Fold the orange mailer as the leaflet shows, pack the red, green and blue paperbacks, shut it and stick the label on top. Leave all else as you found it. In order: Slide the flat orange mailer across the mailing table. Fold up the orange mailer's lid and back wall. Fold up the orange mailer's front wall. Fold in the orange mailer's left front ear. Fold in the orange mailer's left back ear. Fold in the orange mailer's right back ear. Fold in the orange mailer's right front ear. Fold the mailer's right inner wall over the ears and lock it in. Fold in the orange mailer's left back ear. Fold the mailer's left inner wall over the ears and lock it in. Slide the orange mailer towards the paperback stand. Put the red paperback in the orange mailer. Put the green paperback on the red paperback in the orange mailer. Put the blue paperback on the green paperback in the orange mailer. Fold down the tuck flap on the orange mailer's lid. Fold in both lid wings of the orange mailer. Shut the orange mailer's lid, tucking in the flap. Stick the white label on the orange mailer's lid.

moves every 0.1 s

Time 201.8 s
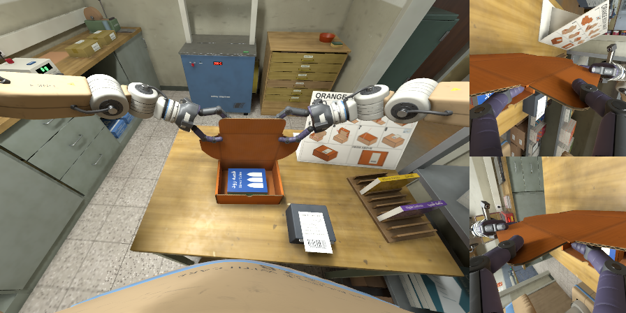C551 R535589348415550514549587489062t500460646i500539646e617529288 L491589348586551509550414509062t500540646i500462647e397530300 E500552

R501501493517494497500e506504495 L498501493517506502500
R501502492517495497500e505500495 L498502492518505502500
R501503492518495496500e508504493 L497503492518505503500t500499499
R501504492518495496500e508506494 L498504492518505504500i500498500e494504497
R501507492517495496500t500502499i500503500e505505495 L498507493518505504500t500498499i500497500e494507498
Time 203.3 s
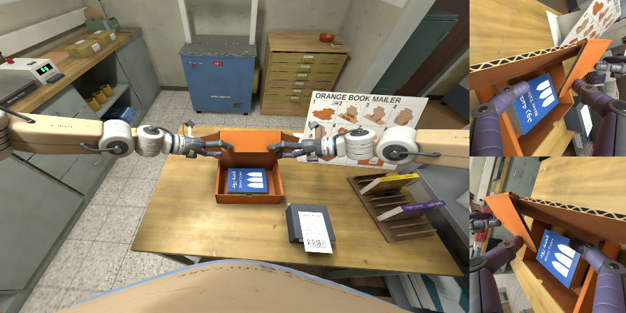C551 R536610343419550532558578525059t500461646i500537647e623543283 L490610344582550527556422472057t500540646i500466646e393543298 E500552

hold
hold
hold
R514497502495496498500t500503500i500495500 L485497502496503502500t500496499i500506499
R529495504491493497500t500506500i500491499 L471495505491507503500t500494499i500510499
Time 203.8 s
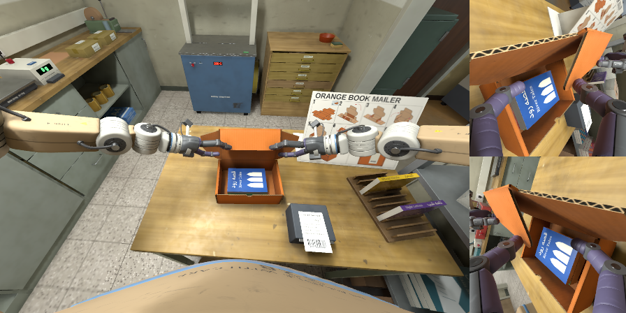C551 R540609344419552526558578524059t500461646i500537646e622542283 L486609345582552522557422473059t500540646i500464646e392542298 E500552

R536493506489492497500i500491499 L464493508489508504500t500494499
R536494506489491497500t500507499i500492499 L463493508489508504500t500493499i500508499
R535493506489491496500t500507499i500493499 L464493508490509504500t500493499i500506499
R531492506491491496500t500507499i500492499 L467493507491509503500t500493500i500508499
R520493508499490498500t500500501i500503501 L479493509499510502500t500499501i500496501
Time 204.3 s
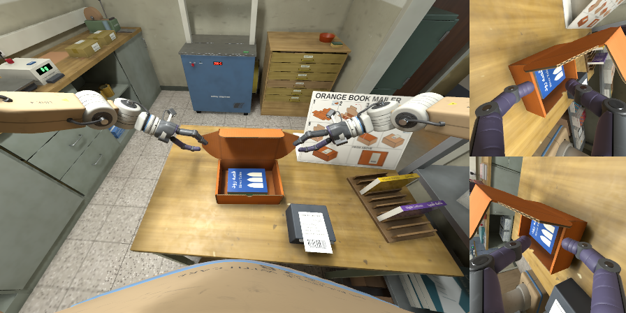C551 R558607347420559504559578519037t500471645i500525645e619536287 L468607349580559500558421478037t500530645i500476645e392536297 E500552

R506495511508490499500 L493494512508510501500
R497495512511491499500 L503495512511509500500
R491495510509493499500 L509495510510507500500
R483494505503498498500 L516494504503502502500
R478493498496503497500 L521493498496497503500
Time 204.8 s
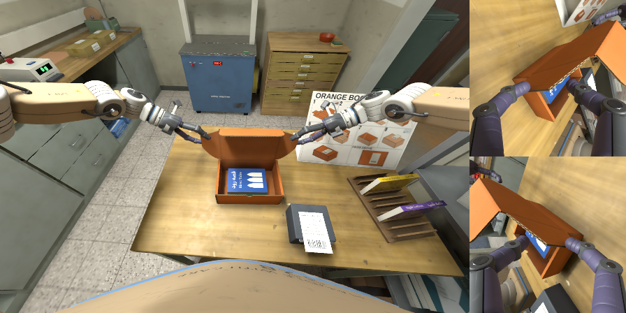C551 R554605352421561502558574534046t500468646i500531646e612535292 L472605354579561498556426463046t500531646i500469646e399535301 E500552

R484494493491508497500 L515495493491492504500
R491496491487511497500t500501500i500499500 L507496491488489504500t500499500i500501500
R496497491486512497500t500505499i500493499 L502497491486488503500t500495499i500507499
R497497492486512497500t500509498i500487497 L502498491486488503500t500490498i500514497
R496497491486512498500t500512497i500483496 L503497491486488503500t500486497i500520495
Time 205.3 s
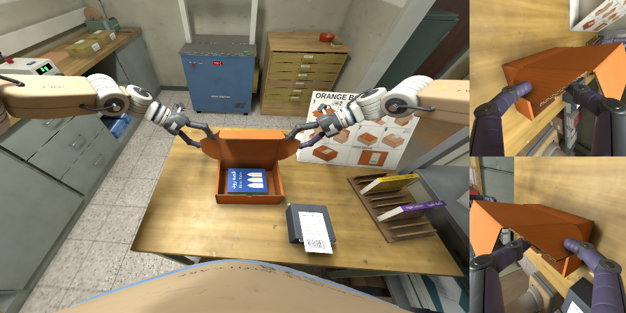C551 R550604349425566502566575504038t500473645i500527646e613532291 L476604350575566498566425493037t500527645i500473646e399532301 E500552

R495497491486511499500t500507498i500488497 L503497491486488502500t500491498i500515496
R495496490486512500500t500502499i500494499 L504496490486488500500t500497499i500507498
R494496490486512502500t500499500i500499500 L504496490486488498500t500501500i500501500
R493496491486512504500t500498501i500500501 L506496491485488497500t500503501i500499501
R492497493486511505500t500497501i500501501 L507497492486489495500t500503501i500498501
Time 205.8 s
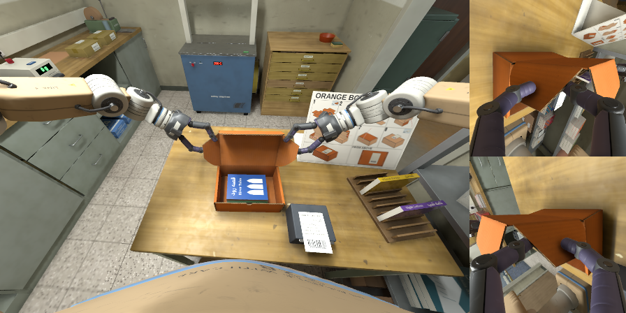C551 R548602345423564502560574470034t500474645i500525646e616533289 L479602346577564498562427527032t500525645i500477645e397533300 E500552

R492498493486511506500t500497501i500502501 L507499493486489494500t500503501i500497501
R491499493486511507500 L507500493486489493500t500499500i500501501
R491499494486510509500t500501500i500500501 L508500494486490491500i500500501
R492499496488508512500 L507499495487492489500
R494499497492505514500t500502500i500501501 L505499496491495487500t500498500i500499501
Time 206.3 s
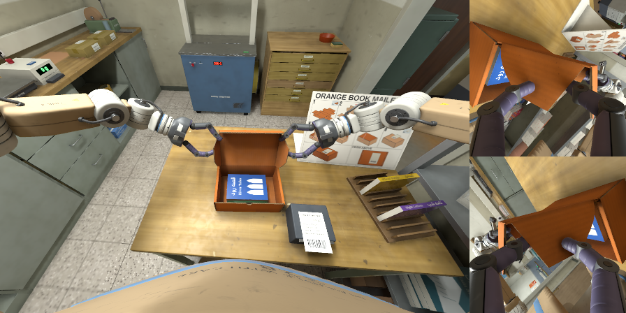C551 R543602342414550502541572444039t500471646i500526646e619540287 L483602344586551497544428554037t500529646i500475646e394541298 E500552

R496498497495503515500t500499500i500503500 L503499497495497485500t500501500i500496501
R499497498499501517500t500498499i500504500 L499498498499499483500t500502499i500494500
R501497499503500519500i500504500 L497497498502500481500t500502499
R503497500504499519500 L496497499503500480500i500496500
R504496500504499518500t500499500i500501500 L495496500503500481500t500501500i500498500
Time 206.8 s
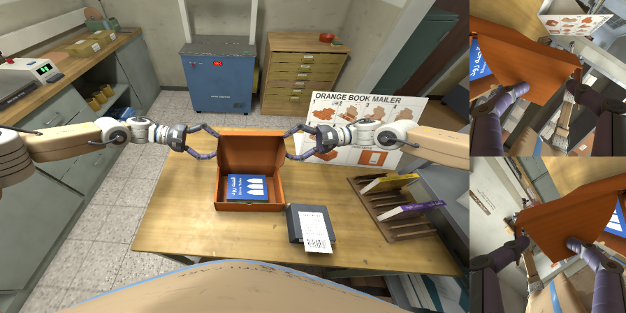C551 R543600342402521502517582445048t500468645i500533647e619553284 L483600344598521497519418554048t500532646i500468646e391556294 E500552

R505497499503500518500 L494497500502500481500
R505497499501501516500t500497501i500502500 L494497500501500484500t500503500i500497500
R502495501498501511500i500502500 L496495501498500490500
R500492503496500505500t500495500i500504500 L499493503496500496500t500505500i500495500
R498491504495500502500i500504500 L501492504495499498500
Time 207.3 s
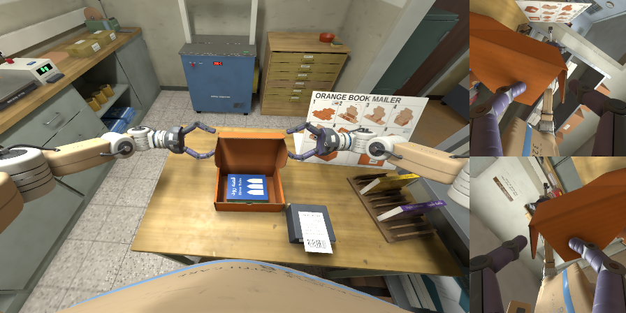C551 R546598344400502502500582443056t500464646i500537646e615564283 L481598345600502497504418557057t500536646i500462646e394566292 E500552

R498492504495501500500t500495500i500506500 L501492504495499499500t500505500i500495500
R497494505492501499500 L502493505492499501500
R497495506488501497500t500495500i500505500 L503495506488499503500t500505500i500495500
R496497507485501496500 L504497507485499505500
R495499508484501495500t500496500i500503500 L504499508484499506500t500504500i500497500
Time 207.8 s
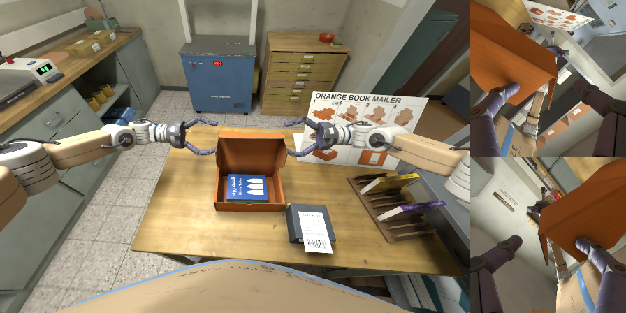C551 R545596348400506503503568427071t500458646i500545646e614562285 L482596349600507498507432573071t500542646i500454646e396564294 E500552

R494500507485502493500 L505500507485499508500
R494500506487502490500t500500499 L505500505487498510500t500500501
R493500502491502487500t500506499i500491500 L506500502491498513500t500494500i500509500
R492501499494501483500t500515498i500478498 L507501499495498516500t500485498i500522498
R492502498496501482500t500524496i500463493 L507502498497498518500t500475494i500537493
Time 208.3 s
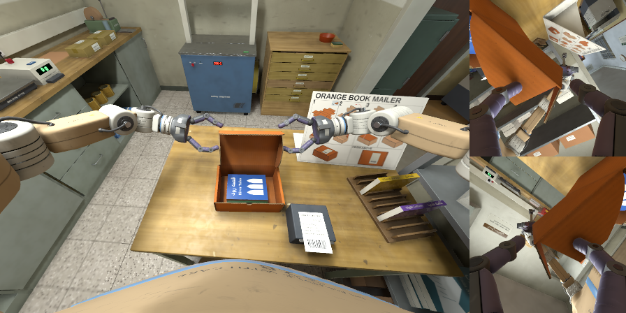C551 R541598350405530502514551415054t500466645i500536646e613553289 L485598351595530498518449584054t500534645i500463646e398555298 E500552

R493502499497502482500t500497501i500499501 L506503498498499519500t500503500i500502501
R493502499497502481500t500489502i500510502 L506503498498499519500t500511502i500490502
R493503498497501482500t500484502i500520503 L506503497498499517500t500517503i500480504
R494501498498500488500t500494500i500515501 L504501498499499512500t500507501i500485502
Lt500501500
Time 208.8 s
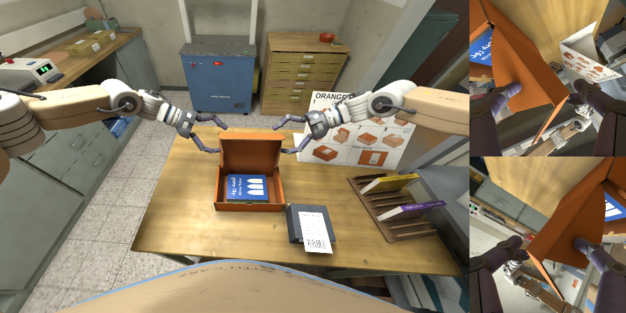C551 R539600350416554501525541413069t500459646i500544647e612541292 L487600351584555498529458586071t500542646i500455647e402543302 E500552

Rt500501500 Li500496500
Li500500499
Ri500498500 Li500503500
Ri500497501 Li500505500
Ri500495501 Li500506500
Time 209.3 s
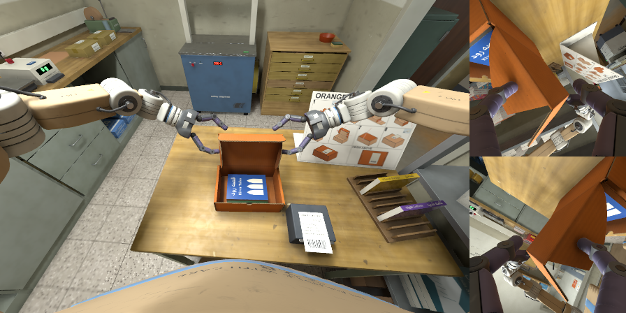C551 R539600350416555501526541413071t500459646i500547647e611541292 L487600351583555498530458586072t500541646i500453647e402543302 E500552

Ri500494501 Li500507500
Ri500493500 Li500508500
Ri500493500 Li500509500
hold
Ri500494500 Li500508499
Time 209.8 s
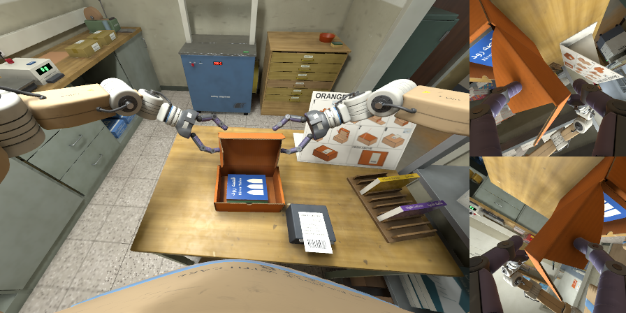C551 R539600350416555501526541413066t500459646i500542647e611541292 L487601351583555498530458586066t500541646i500459647e402543302 E500552

hold
Ri500495499
Li500505500
Ri500496499
hold
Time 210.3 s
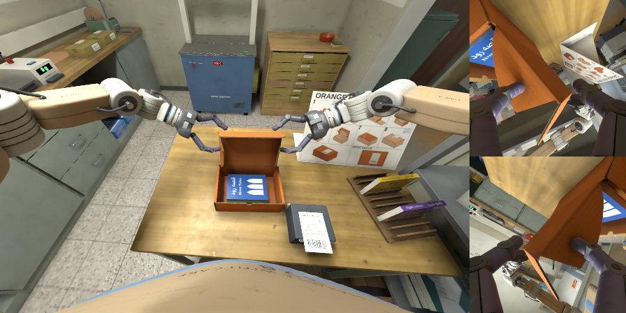C551 R539600350416555501526541413063t500459646i500539646e611541292 L487601351583555498530458586062t500541646i500462646e402543302 E500552

Li500503500
Rt500503500i500496500 Lt500497500
R499499495503499499500t500505500i500492500 L501499494503502500500t500496500i500507500
R498499490507496498500t500512498i500481497 L501499490506505501500t500489498i500517497
R498499486509495497500t500522495i500468491 L501499487508506502500t500479495i500530492
R498499486509494497500t500528491i500460485 L501498487509506502500t500483496i500524494
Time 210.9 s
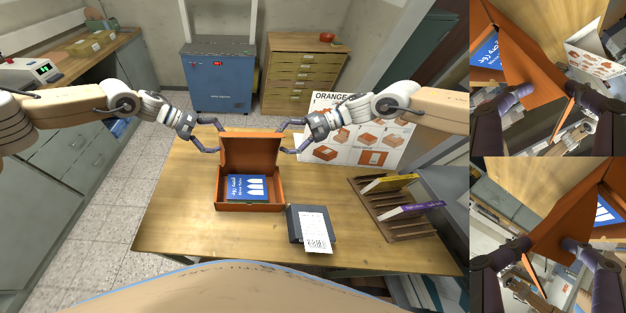C551 R539601346418557502532549419029t500474644i500520643e614540291 L487601347582557497537452580031t500526644i500479643e400541301 E500552

R498499486509494498500t500496502i500508503 L500498486510506502500t500503502i500493503
R497499485509494498500 L500499486510507502500i500484505
R498501479511493501500t500485505i500527508 L499501481511508498500t500512503i500480505e490499494
R498503473513492505500t500491502i500518503e516506485 L499503473513508494500t500503501i500488502e482505491
R499506469513491507500t500498500e516509484 L498506468513508493500t500499500
